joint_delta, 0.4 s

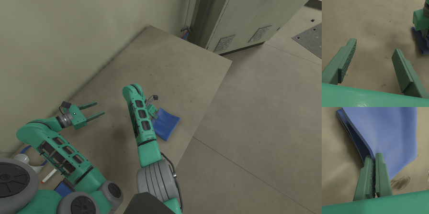R joints -54 47 15 19 32 -136 104, 381 157 869, 0 -53 -85, -1 -85 53, 4. L joints 83 -49 31 123 106 -127 145, 234 428 986, 84 -18 -51, -21 -98 0, 66. Torso joints 340. Base. Camera 247 31 1537, 30 20 -93, 55 -83 0

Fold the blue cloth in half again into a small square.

R501491506504502500498496 L500500500500501499501500 B500500500
